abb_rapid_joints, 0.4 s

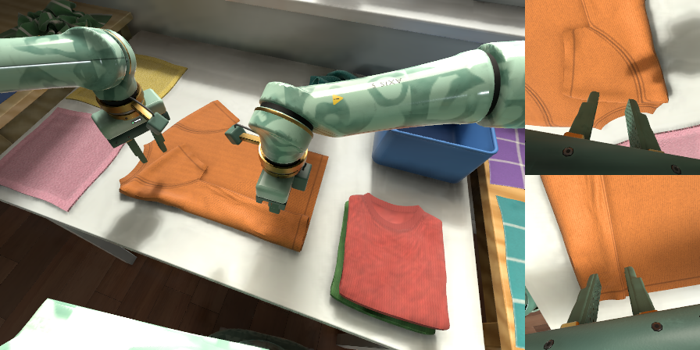R joints 106 6 -108 103 -116 86 -11, 412 30 67, 0 -1 -100, 99 -12 0, 31. L joints 101 63 -101 114 112 -95 -48, 464 308 77, -1 1 -100, -78 62 1, 34. Torso joints 221. Base. Head 12 57. Camera 186 14 500, 53 11 -84, 20 -98 0
T_ROB_R: MoveAbsJ [106.1,5.6,-107.8,102.7,-116.2,86.3,-11.1], vmax, fine, tool0;
T_ROB_R: g_MoveTo 31.4;
T_ROB_L: MoveAbsJ [100.8,63.5,-100.7,114.3,112.0,-95.1,-48.0], vmax, fine, tool0;
T_ROB_L: g_MoveTo 34.4;
Set_torso [221.2];
Set_base [0.0,0.0,0.0];
Set_head [11.6,57.4];

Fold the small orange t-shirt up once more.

T_ROB_R: MoveAbsJ [107.8,9.1,-108.1,94.8,-112.0,86.3,-23.5], vmax, fine, tool0;
T_ROB_R: g_MoveTo 36.4;
T_ROB_L: MoveAbsJ [101.4,50.4,-97.9,95.5,117.6,-97.9,-53.1], vmax, fine, tool0;
